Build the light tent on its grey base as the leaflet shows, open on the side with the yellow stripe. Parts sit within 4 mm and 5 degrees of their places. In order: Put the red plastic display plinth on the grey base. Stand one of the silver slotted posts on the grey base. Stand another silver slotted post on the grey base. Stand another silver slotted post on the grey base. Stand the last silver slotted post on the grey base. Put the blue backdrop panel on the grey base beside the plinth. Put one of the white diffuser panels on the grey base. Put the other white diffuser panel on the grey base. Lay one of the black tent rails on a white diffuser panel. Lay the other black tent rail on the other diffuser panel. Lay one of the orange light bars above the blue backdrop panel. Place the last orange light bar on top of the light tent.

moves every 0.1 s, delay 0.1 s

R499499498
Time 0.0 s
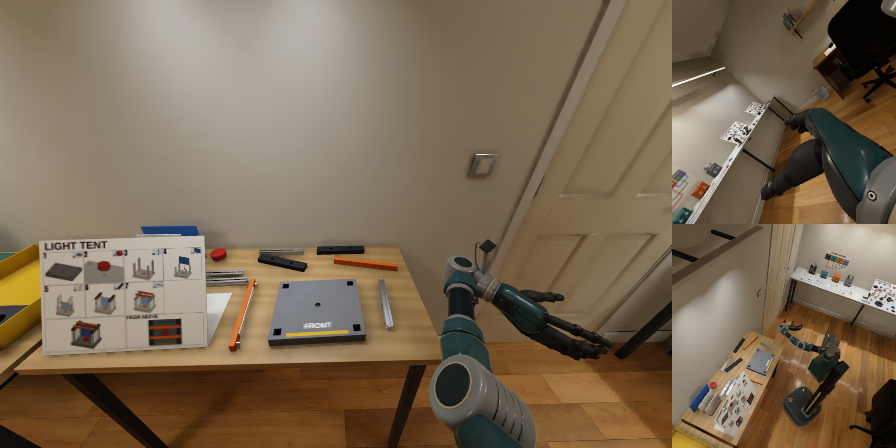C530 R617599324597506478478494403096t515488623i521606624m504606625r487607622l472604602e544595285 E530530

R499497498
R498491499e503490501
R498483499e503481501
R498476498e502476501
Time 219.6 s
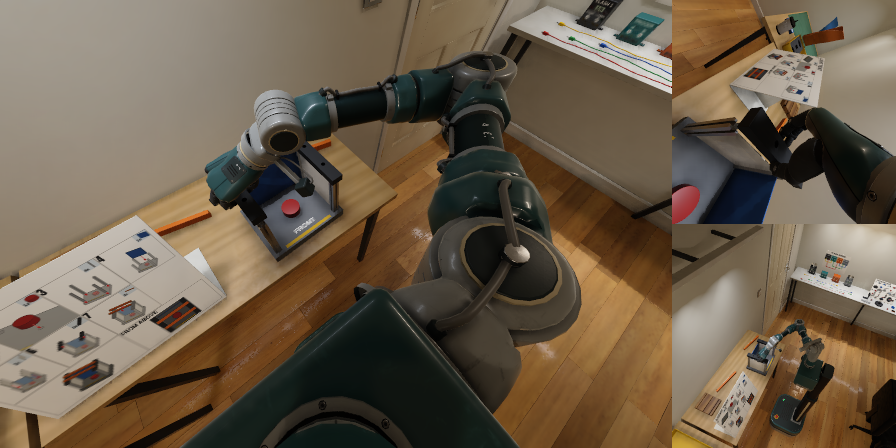C563 R441606323469588536424499436029t516522624i524566626m507566625r490543556l478541551e552559340 E463562

hold
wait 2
R500499498
R500500498
R499502497503501501500
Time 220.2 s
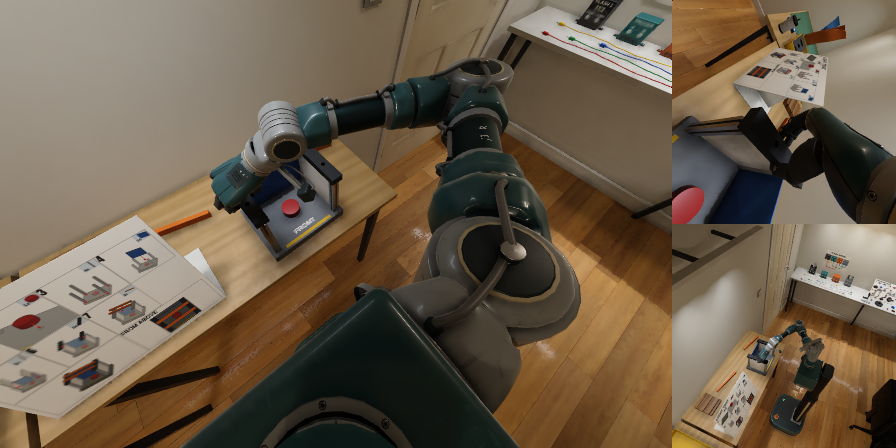C563 R441609323469588536424499435029t516522624i524566626m507566625r490543556l478541551e552560340 E463562

R499504496504501502500
R499505496
R500506498
R500507499501500500500
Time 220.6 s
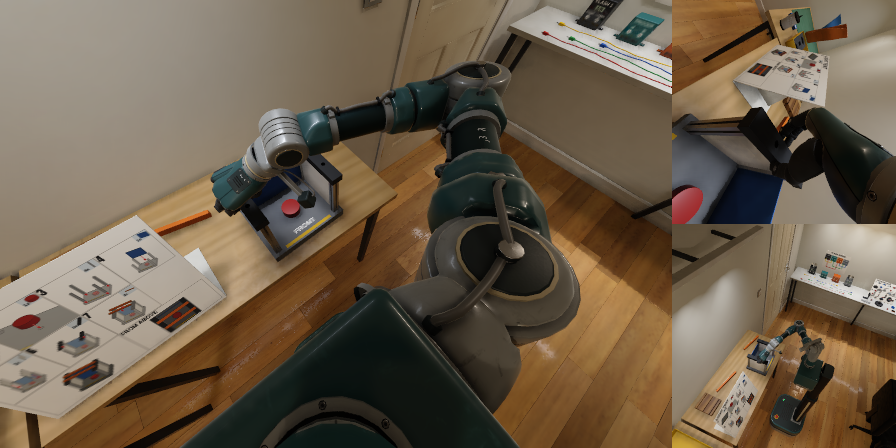C563 R440610323468586539423500436029t516522624i524566626m507566625r490543556l478541551e552562340 E463562

R500507499
R500507498
R500507498
hold
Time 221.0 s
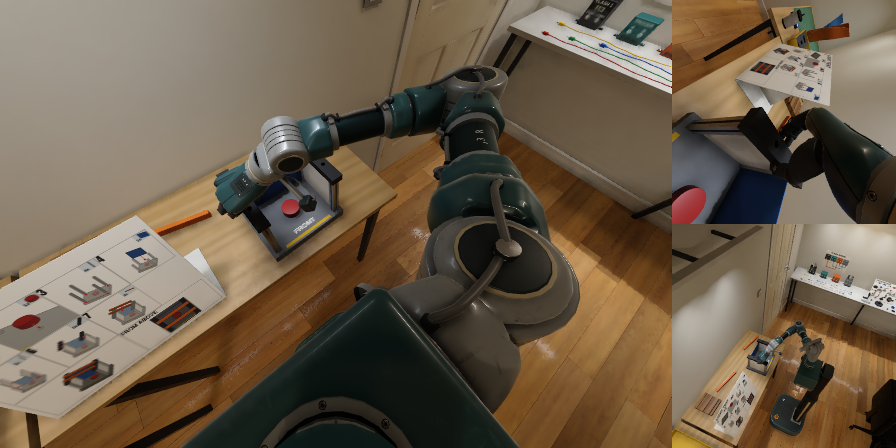C563 R440614323467586540423501436029t516522624i524566626m507566625r490543556l478541551e552563340 E463562

R500501498
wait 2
Rt501510498i499495499m500497499
R500500499t501500500i500499500m500499500
Rt500499500i500501500m500501500
Rt500499500i500502500m500502500
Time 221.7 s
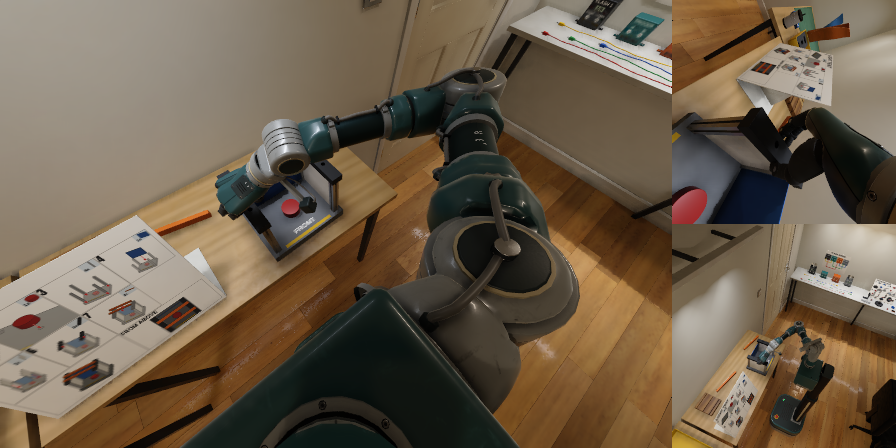C563 R440614323467586540423500436031t516520625i524566626m507566625r490543556l478541551e552564340 E463562

Rt500499500i500503500m500503500
Rt500498500i500503500m500503500
Rt500493500i500510500m500509500r500498503l500499503
Rt500491500i500513500m500512501r500497504
Rt500494500r500498507l501498506
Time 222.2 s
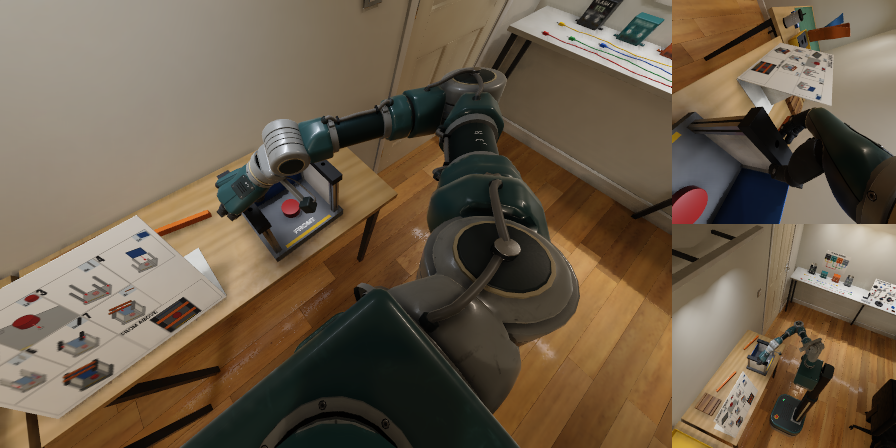C563 R440615323468586540423501436044t516516625i524575626m507574625r490542558l478541552e552564339 E463562

Rl500499504
R500499498m499502500r500499503l500500502
Rr500500502l500500502
Rr500500502
Rr500500502
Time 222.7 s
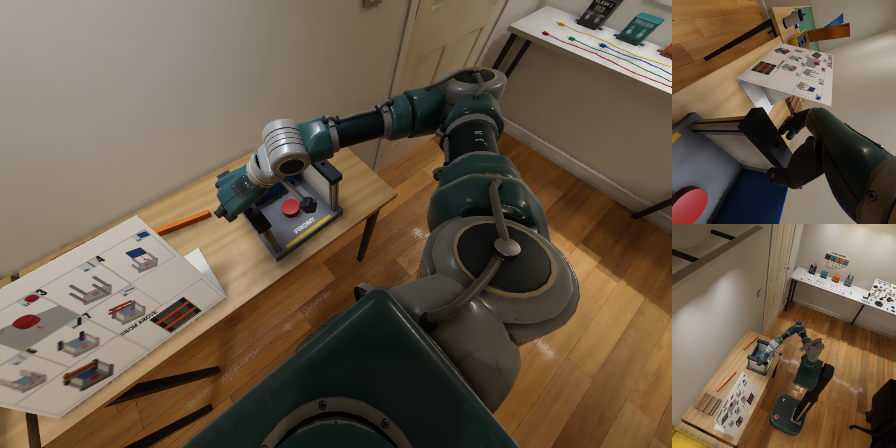C563 R440614323467586540423501436056t516511625i524582626m506582626r490540564l478539558e552564340 E463562

Rr500500502l501500501
Rt499502500i499498500m500498500l501500501
R499491498t499505500i499495500m500495500
R499481499m500495500
R499471503499502500500t500504500i500495500m500495500
R499467509497504500500t500504500i500496500
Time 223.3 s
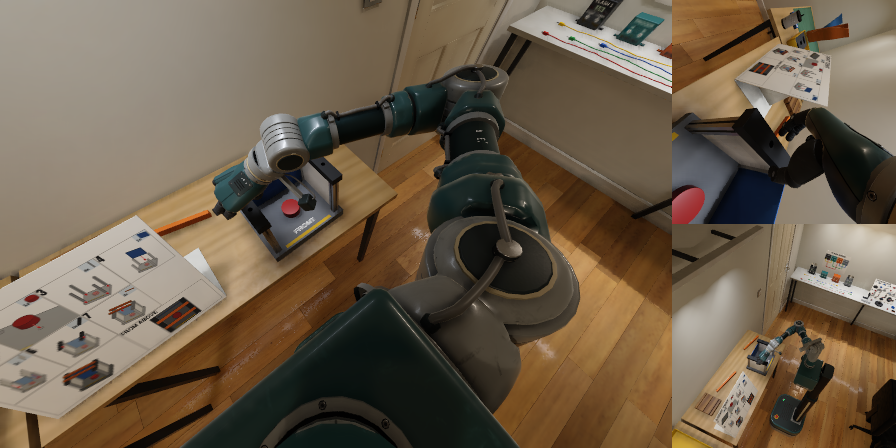C563 R440611323467586540423501436048t515515625i523578626m506578626r490540566l479539559e552562340 E463562

R498479521495508501500t501504499i500497499m500497499r500500499e504489499
R497496533492513501500t500501500i500499500m500499500r500500499e505497498
R497507540490516501500t500501500r500500499e506503498
R497509542489517501500r500500501e503504499
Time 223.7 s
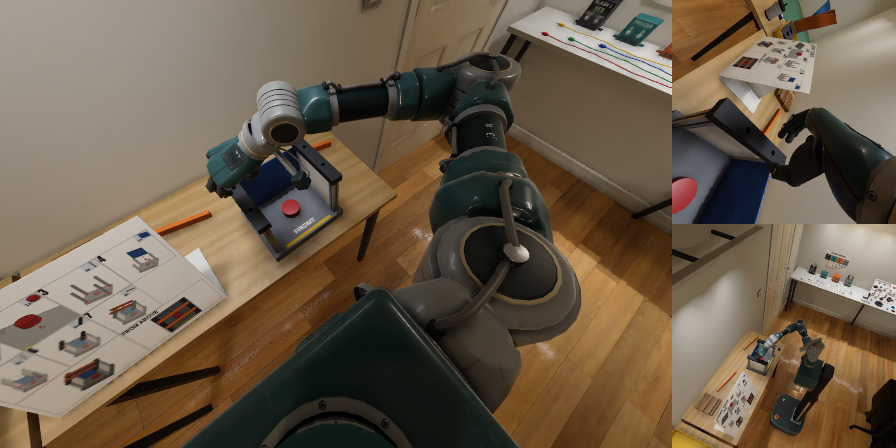C563 R440603330470588538418497443040t515519624i523574625m506574625r490540566l479539559e554559340 E463562

R498509541490517501500r500500501e501503500
R497508539491516502500
R497509537491516502500
R498510535490517502500
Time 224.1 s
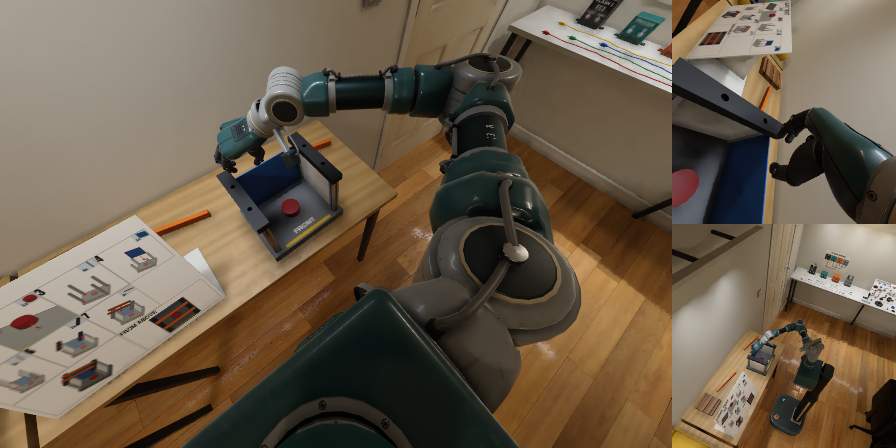C563 R439606349477593529406487469040t515519624i523575626m506574626r490540566l479539559e554559339 E463562

R498510533490517502500
R498510532491517502500
R498510530491517502500
R499511529491517502500
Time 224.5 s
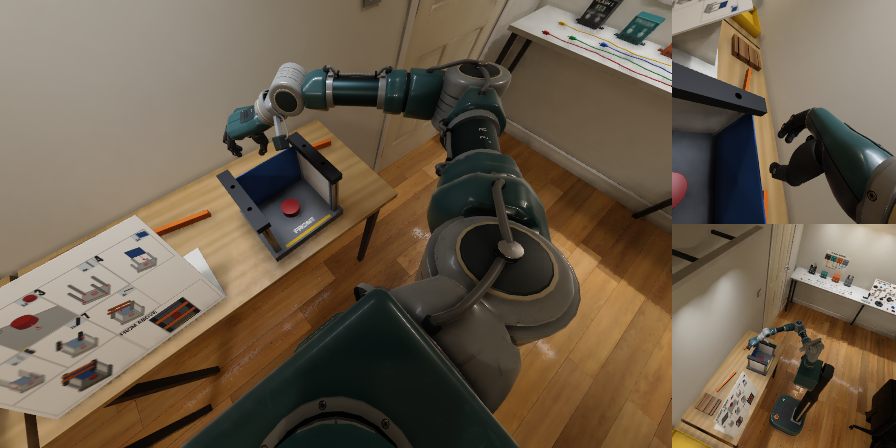C563 R439611364480596520402481495040t515519624i523575626m506574626r490540566l479539559e552562340 E463562

R501511528491516503500
R502511527491516503500
R504512527491517503500
R506513526491517503500e494503501
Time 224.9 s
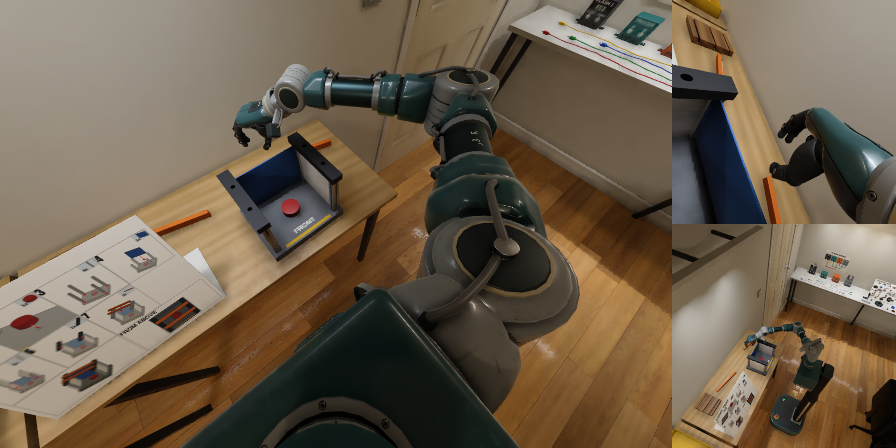C563 R439616376480598510405479521040t515519624i523575626m506574626r490540566l479539559e549564340 E463562

R509515526490517503500
R512515525490516502500
R514515525490516502500
R515515525491516503500
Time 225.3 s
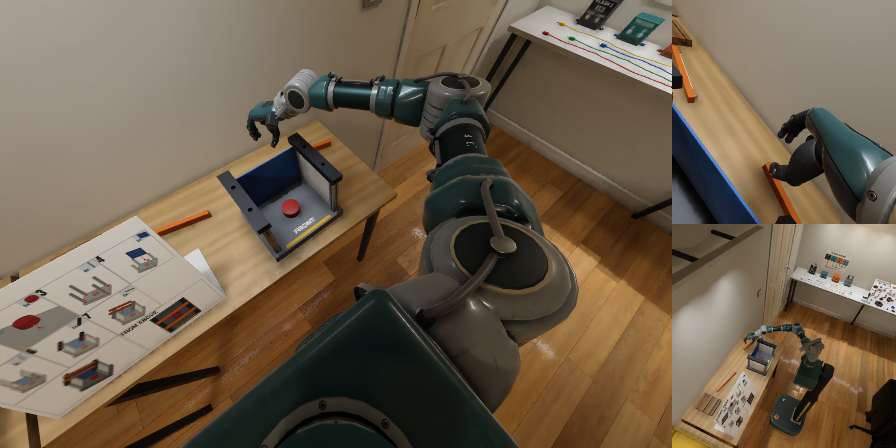C563 R443623387478598501414480546040t515519624i523575626m506574626r490540566l479539559e548567340 E463562

R516516524491517503500
R518517523490517503500
R520517523490516503500
R520517524490516503500
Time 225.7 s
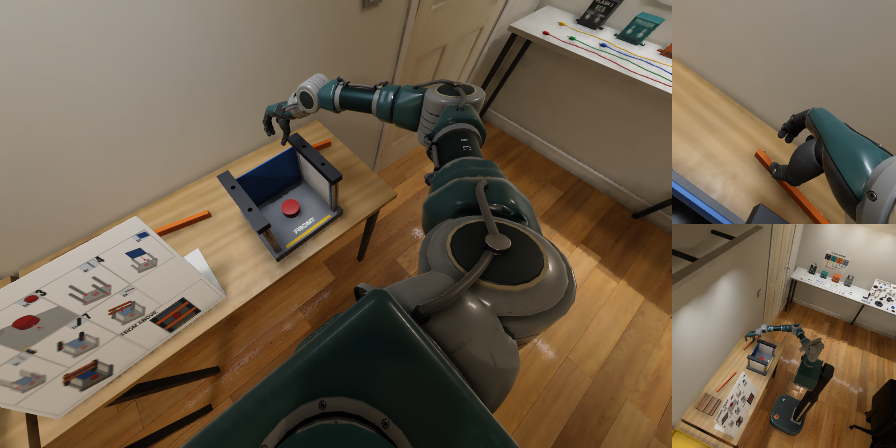C563 R450630398473596492428485568040t515519624i523575626m506574626r490540566l479539559e547570339 E463562

R520517523490516503500
R520517523490516503500
R519522521491515502500
R516527518493513501500e485512499
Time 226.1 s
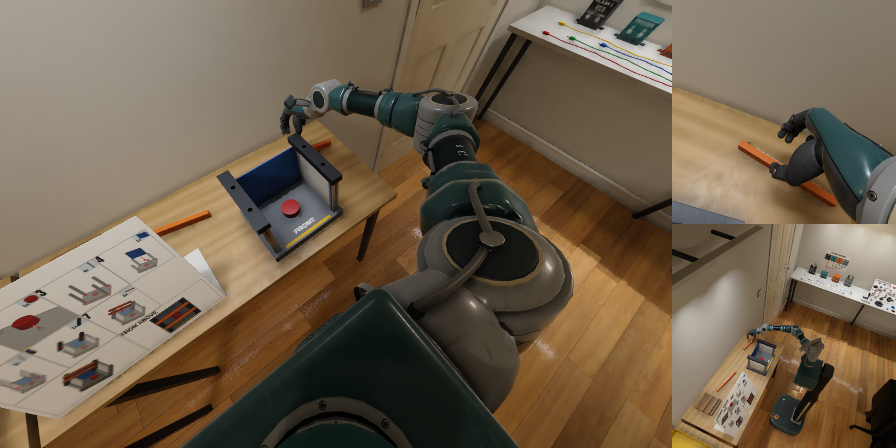C563 R458637408465593485447494584040t515519624i523575626m506574626r490540566l479539559e546574339 E463562

R510528510495508501500e485513498
R504523503
R500515498
hold
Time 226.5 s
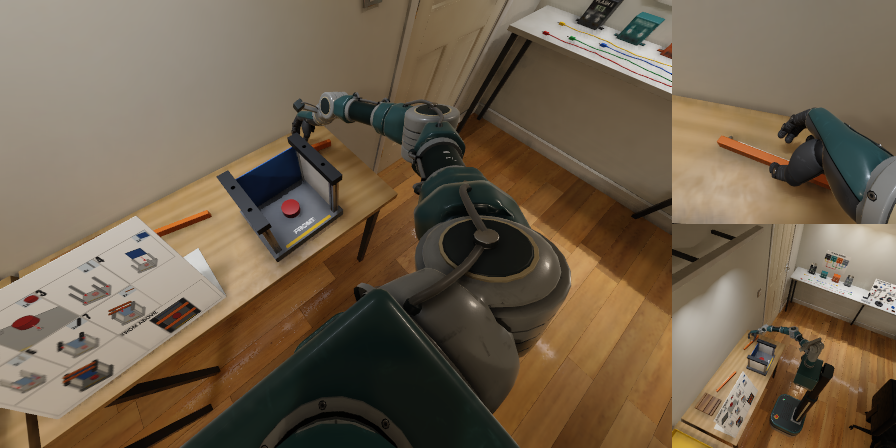C563 R463649413461590482458500591040t515519624i523575626m506574626r490540566l479539559e541579338 E463562

hold
hold
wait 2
R500498499
R500497499
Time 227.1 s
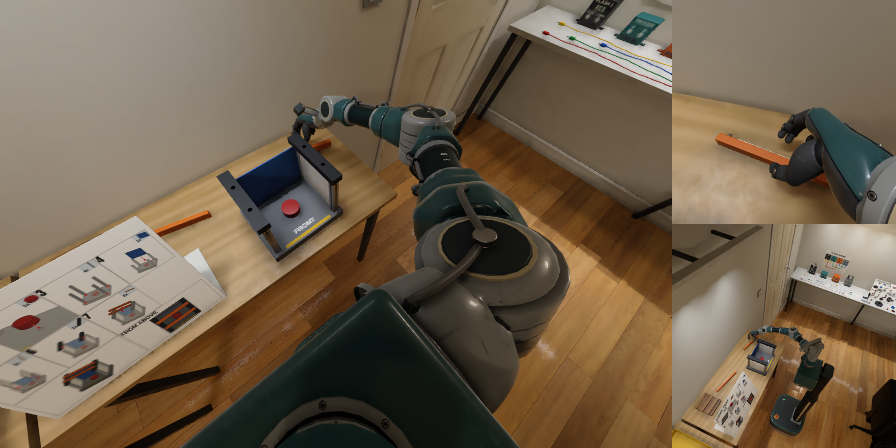C563 R463650413462591482458500591040t515519624i523575626m506574626r490540566l479539559e540580338 E463562

hold
hold
hold
R500506497
R500513496501499500500
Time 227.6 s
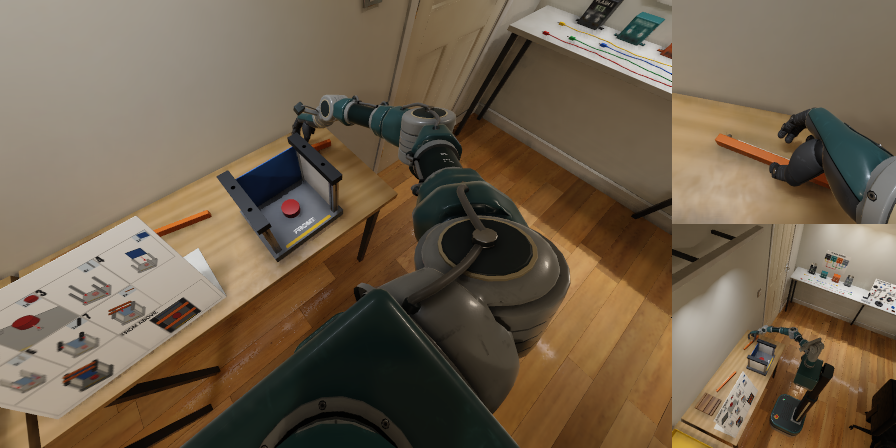C563 R463650414462591482458500591040t515519624i523575626m506574626r490540566l479539559e540580338 E463562

R500519497
R500518498
R499517497
R500513498
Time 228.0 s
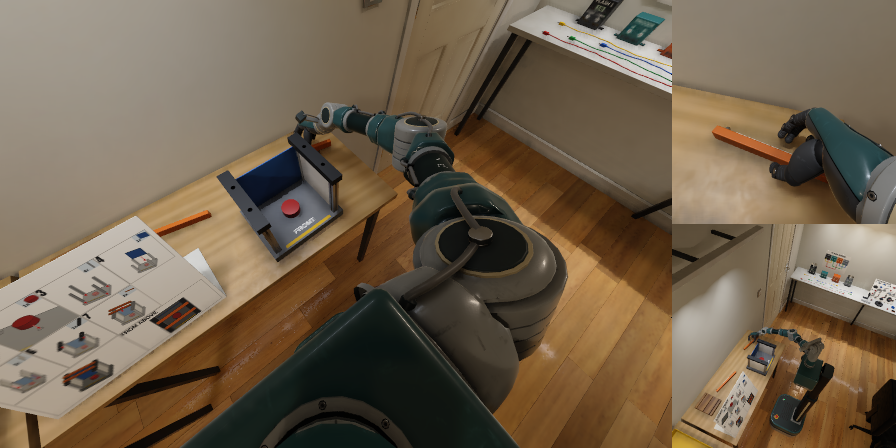C563 R463657413462591482457500590040t515519624i523575626m506574626r490540566l479539559e537584337 E463562

R500508498
hold
hold
Rt500503500i500496500m500497500
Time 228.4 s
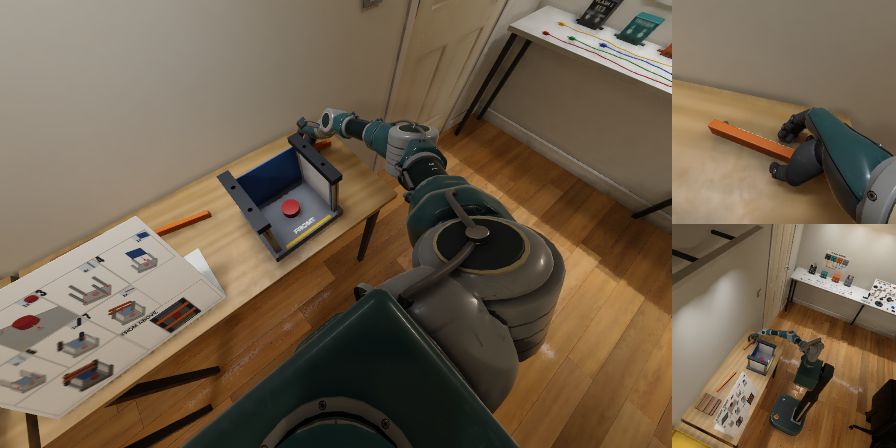C563 R463661413462591482457499590040t515519624i523575626m506574625r490540566l479539559e534587336 E463562

Rt500505500i500494500m500495500
Rt500505500i500494500m500495500
Rt500505500i500494500m500495500
Rt500504500i500494500m500495500
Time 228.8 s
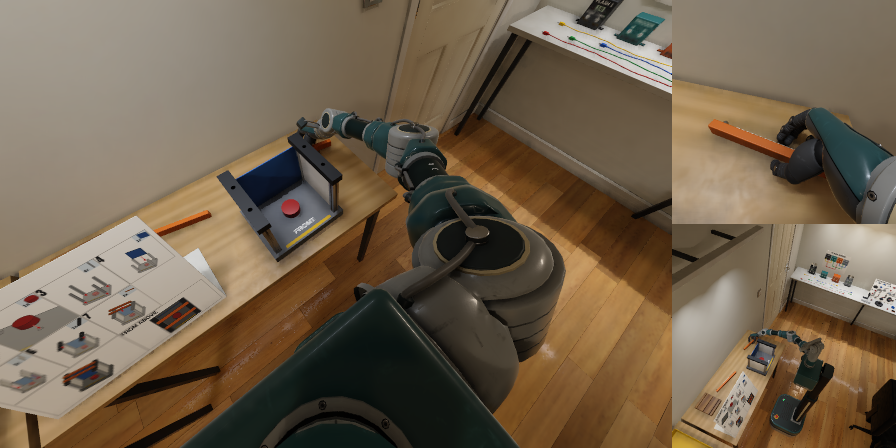C563 R463661413462591482457499590030t515524624i523569626m506570625r490540566l479539559e534587336 E463562

Rt500504500i500494500m500495500
Rt500505500i500493500m500495500
Rt500505500i500493500m500495500
Rt500505500i500493500m500495500
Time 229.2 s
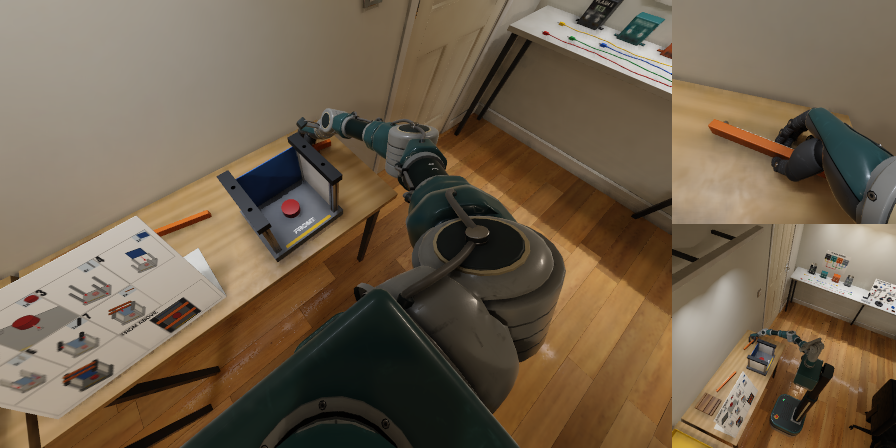C563 R463661413462591482457499590018t515529625i524561626m506564625r490540566l479539559e534587336 E463562

Rt500499500i500498499m500495500
Rm500495500
Rm500494500
Rt500508498i500495499m500499499r500500499
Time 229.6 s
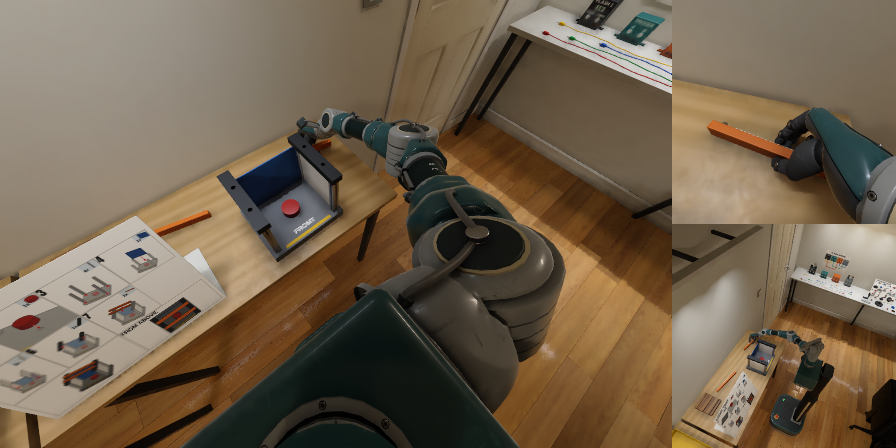C563 R463661413462591482457499590016t515528625i524559626m506559626r490540566l479539559e534587336 E463562

Rt501515496i499492498m500497497r500500497l500500498
Rt502521494i498490497m499495496
Rt501518495i498491497r500500497l501500497
Rt501514496i498492497m499495498r500500497
Rr500500497l501501498
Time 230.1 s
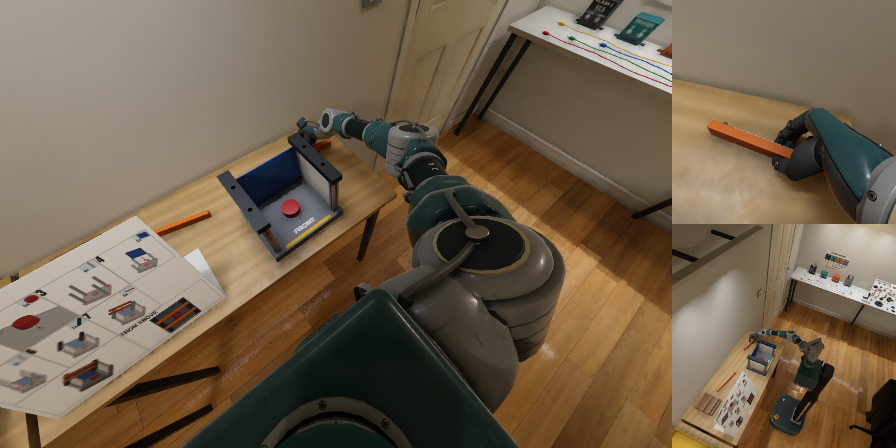C563 R463661413462591482457499590013t515530624i524558626m506558625r490540563l479539557e534587336 E463562

Rr500500497l500500498
R500499498r500500497l500500498
hold
R500497498r500501497l500501498
R500488498
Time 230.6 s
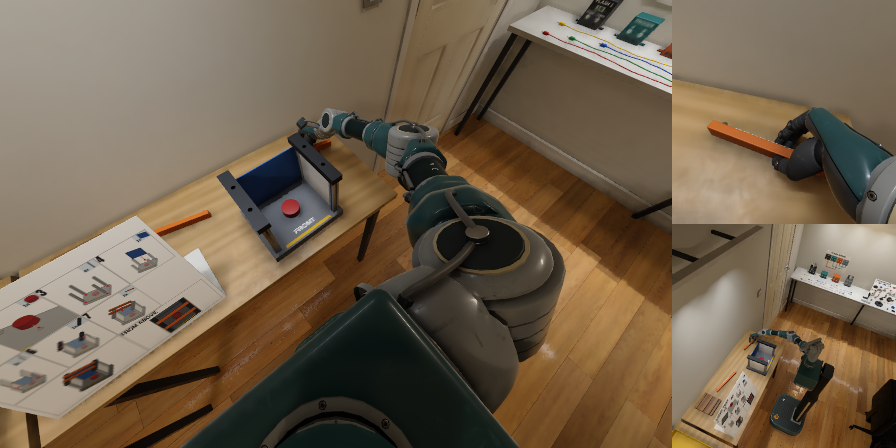C563 R463661413462591482457499590013t515530624i524558626m506558625r490540559l479540554e534587336 E463562

R499476498
R499462497502497499500t502515496i499491497m500495498r499501499l500501499
R498453494503494497500l500501499e517472508
R497452491504489494500t502516496m500494498r500501499l500501499e512472508
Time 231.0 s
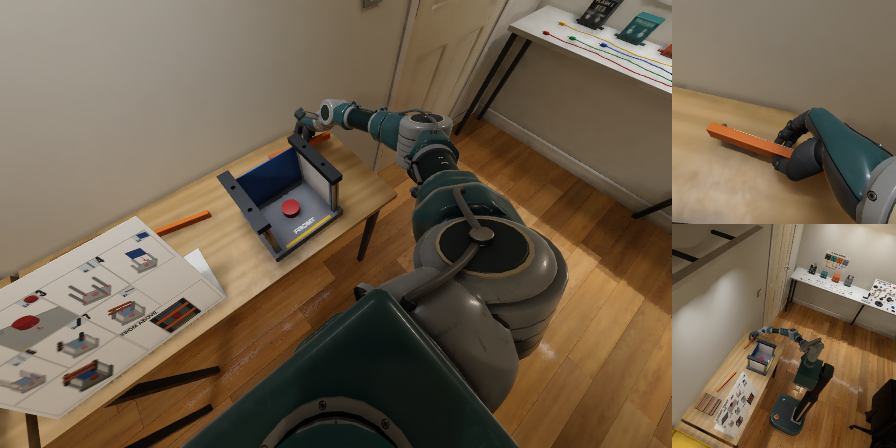C563 R463653413463591483455499589013t515530624i524558626m506559625r490541557l479541552e539582337 E463562

R495457489505485493500t503518495i497490497m500493497r500502499e506477506
R494460488506483492500t503519494i497489496
R494461488506483492500
R494461488506483492500
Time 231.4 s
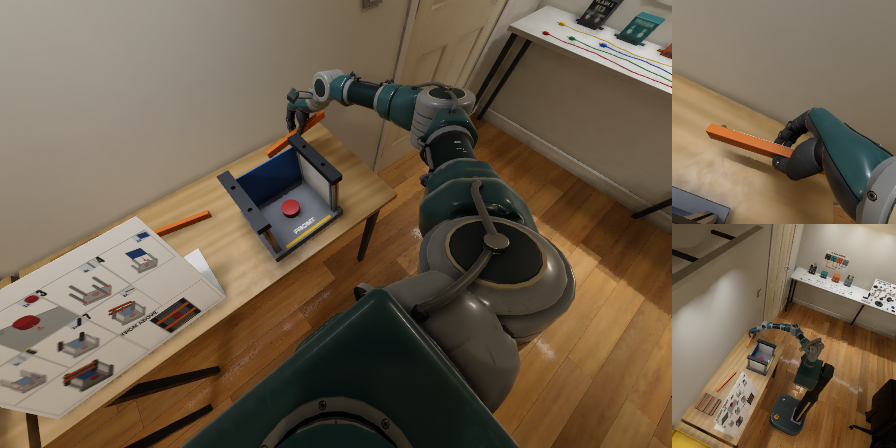C563 R461633409477596484437498577013t514530625i524558626m506559625r490543556l478542551e544571340 E463562

R494461488506482492500
R494461488506482492500
R494462488506483492500
R495464488506483492500
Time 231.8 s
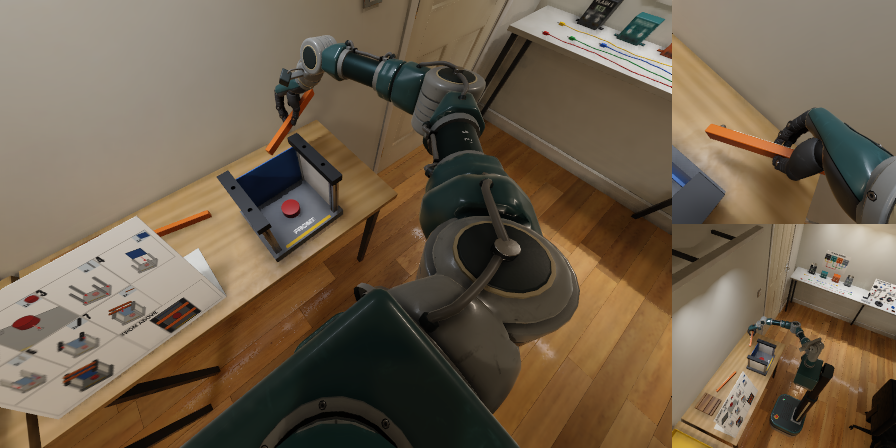C563 R459617405492599489419500559013t514530625i524557626m506559625r490543556l478542551e544564341 E463562

R496465487506483492500e494482503
R497467487507483492500
R497469487507483492500
R498472488507483492500
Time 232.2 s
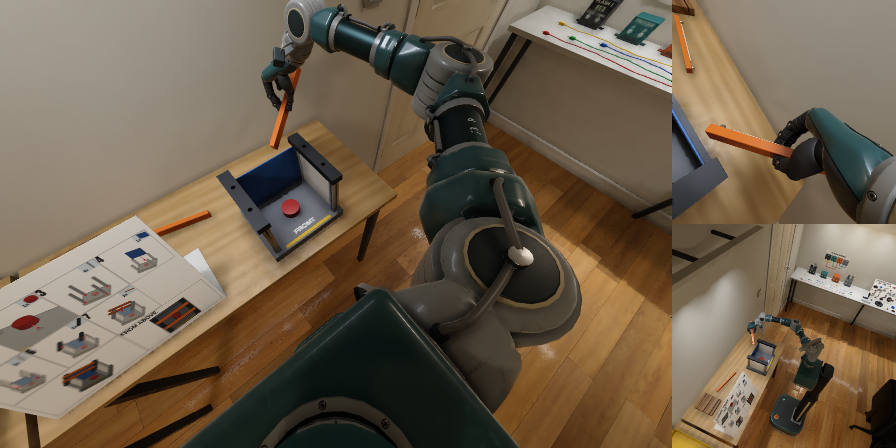C563 R458603401506600498407506537013t514530625i524557626m506559625r490543556l478542551e543557342 E463562

R498473488507483493500
R499475487507483493500
R500477487508484492500
R501480487508484492500
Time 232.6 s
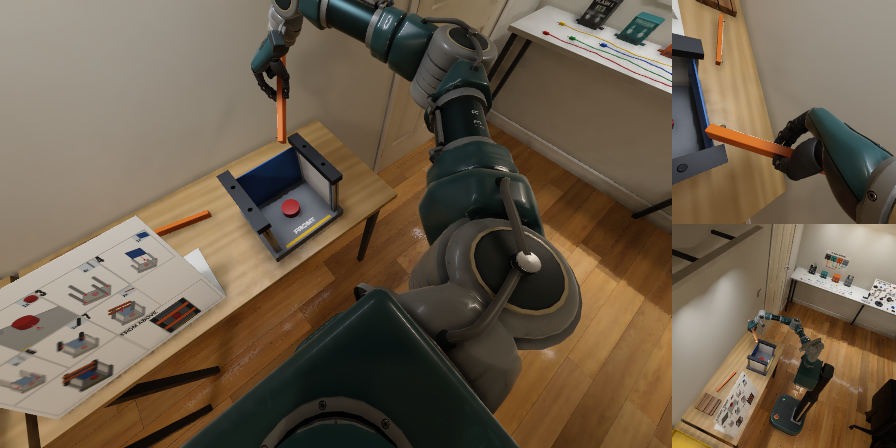C563 R458593397516598511402514515013t515530625i524557626m506559625r490543556l478542551e541552343 E463562

R502482487508483493500
R504484487508483493500
R505486488509484493500t504518494e504491499
R505488488509484493500e504491499
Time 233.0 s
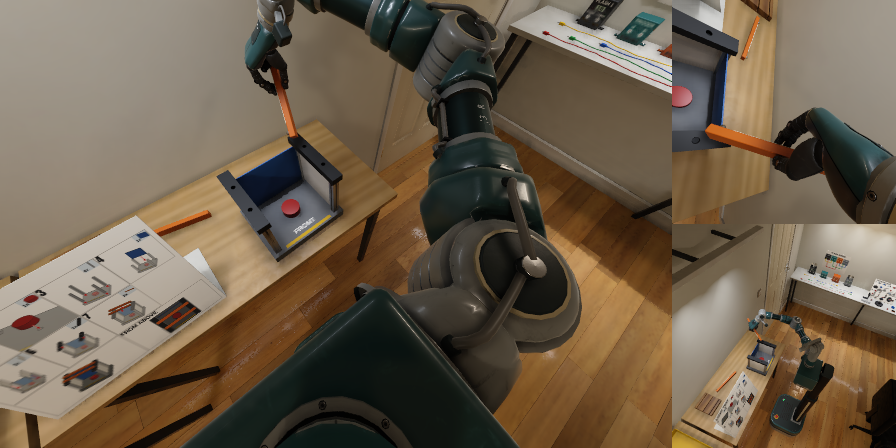C563 R459586393521594526403523496013t515530625i524557626m506559625r490543556l478542551e541548343 E463562

R505490488508484493500e504493499
R506493488508484493500
R506494488509484493500
R507496488510484493500
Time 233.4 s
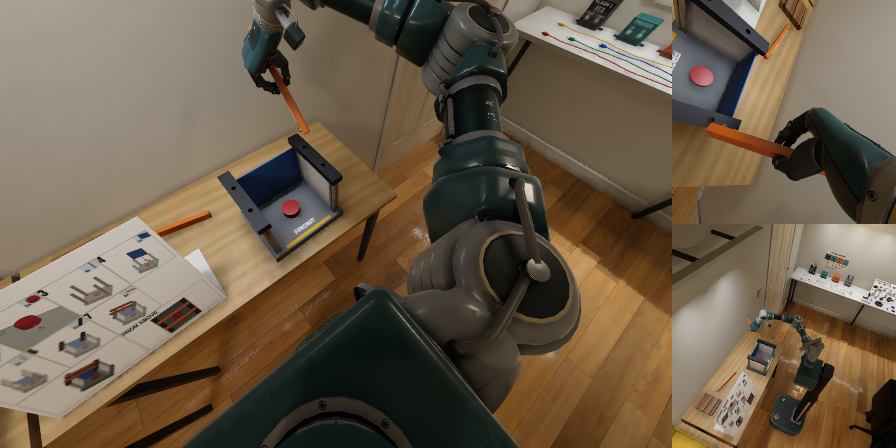C563 R462583390522588542409534477013t515530624i524558626m506559625r490543556l478542551e544546342 E463562

R506496487510484494500
R506498487509484493500
R505499486509484493500
R504501486510485492500i498487495
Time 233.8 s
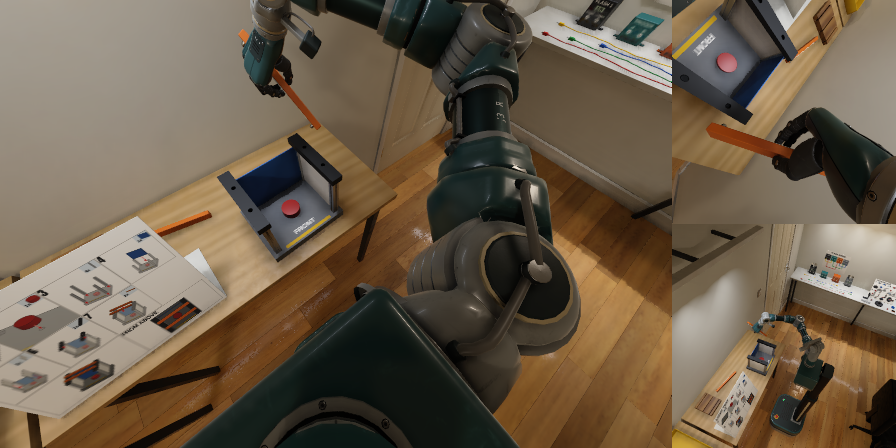C563 R464581385518577561422549461013t515530624i524558626m506559625r490543556l478542551e548545341 E463562

R504501485511486492500
R503502484511486492500
R501503483511486492500
R500505483511486492500
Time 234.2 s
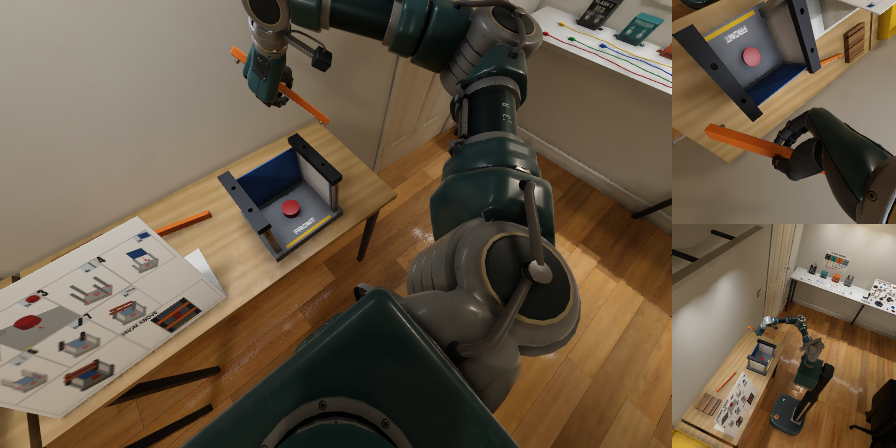C563 R466582380511565576438564455013t515530624i525557626m506559625r490543556l478542551e551545340 E463562

R499507482511487491500
R498508481512488491500e499499500
R496509480513488491500e497497500
R494510479514488491500e494501502
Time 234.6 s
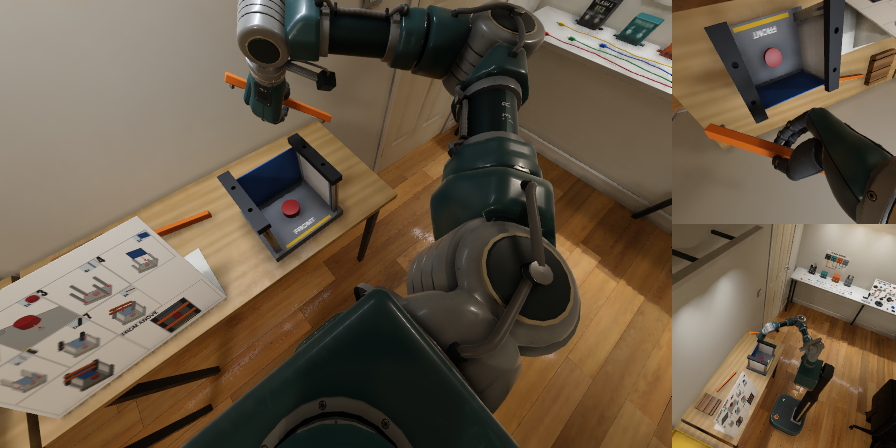C563 R465584374505552585453577456013t515530624i525557626m506559625r490543556l478542551e551545340 E463562

R493512479514489491500e490503503
R491514478514490491500
R491516478514491490500
R490515478515491490500
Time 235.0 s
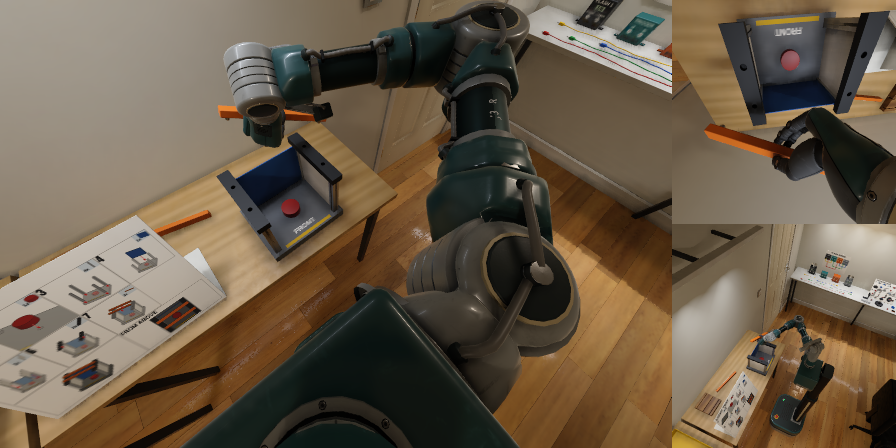C563 R461589366494531595473591469013t515530624i525557626m506559625r490543556l478542551e547545342 E463562

R490516477515491491500
R490516477515491491500
R491517478514491491500t504518495i496487495
R491522480513491491500
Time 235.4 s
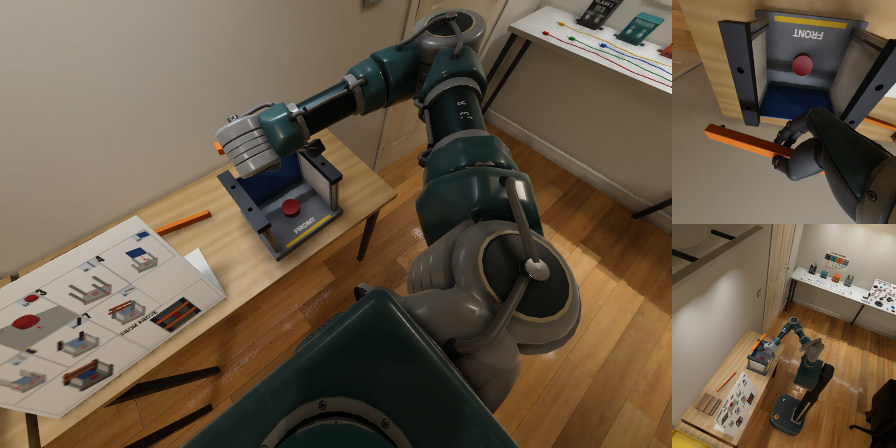C563 R456595357484511598489599487013t515530624i525557626m506559625r490543556l478542551e536548344 E463562

R492527482511493493500
R496527489507496496500
R499523495
R500513498
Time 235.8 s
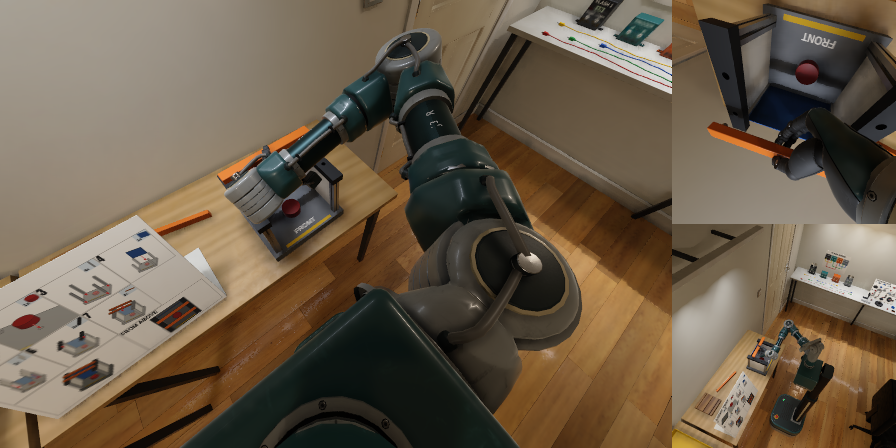C563 R454605352477500597499600500013t516530625i523558626m506558625r490543556l478542551e526554345 E463562

hold
hold
R501501499499498500500
R501502499498497501500
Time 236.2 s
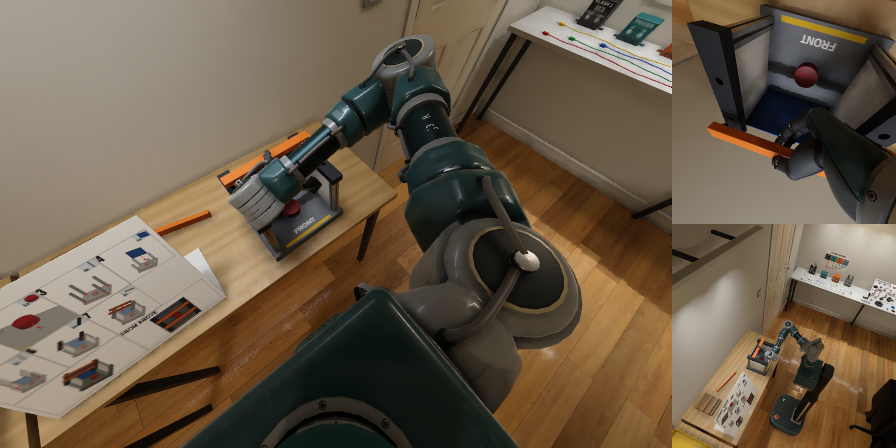C563 R454608351476500597498600499013t516530625i523558626m506558625r490543556l478542551e525556344 E463562

R502503499498497501500
R501503499498497501500
R501504499499498500500
R500505499
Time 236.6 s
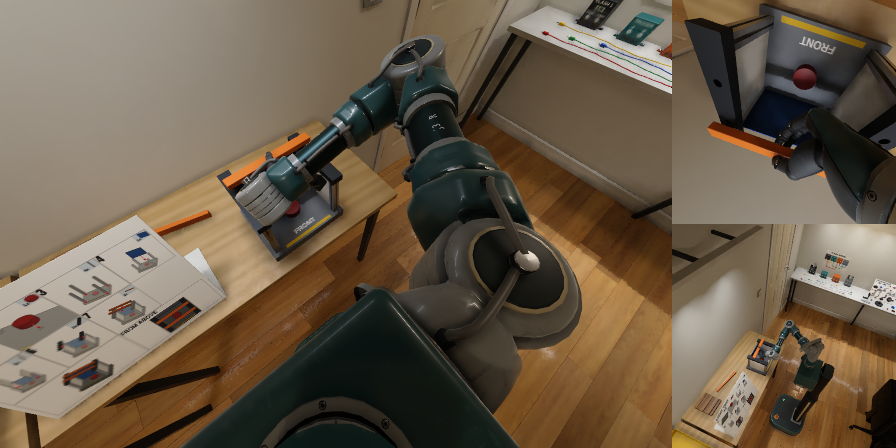C563 R454609352473502596497600497013t516530625i523558626m506558625r490543556l478542551e529556344 E463562

R500506499
R500506498
R500508498
R500509498m500496498
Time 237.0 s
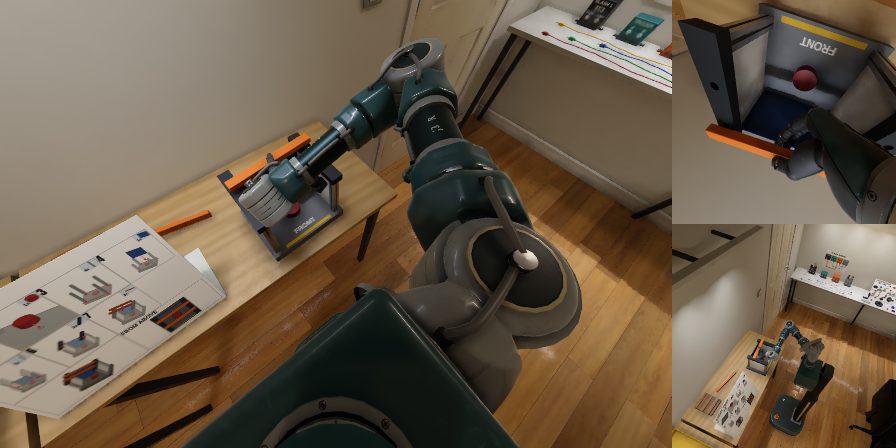C563 R454611352472502596497600497013t515528625i523556625m506557625r490543556l478542551e529557345 E463562

R500508498
Rt504523493i499493497m500500501
Rm500501501
Rm499497498
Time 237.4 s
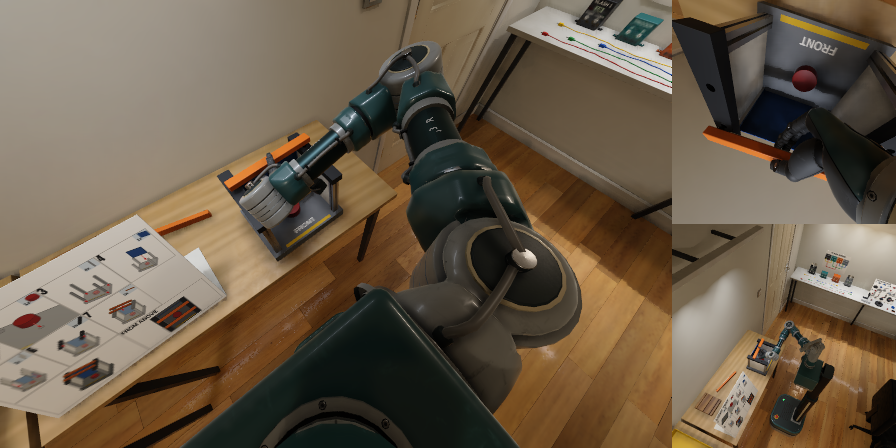C563 R454612352472501596497600498014t515524626i522552624m506554624r490543556l478542551e528558345 E463562

hold
R501505498i499495498m500497498
R501504498t503525493i499496498m500499499
R501499498m500499500e500495500
R501494498
R500494498
Ri499491497m500495498
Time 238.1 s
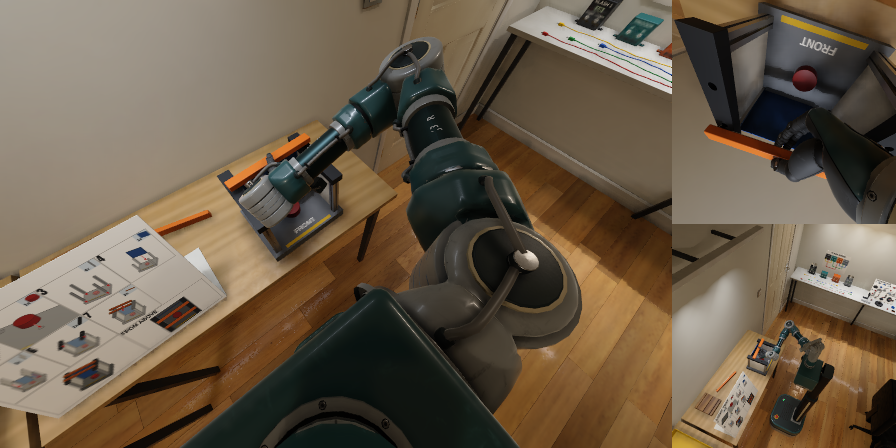C563 R454612352472502596497600497013t515527625i523554625m506555624r490543556l478542551e528556345 E463562

Rm500493496
Rt501519495i498488496m500492496
R500499498
hold
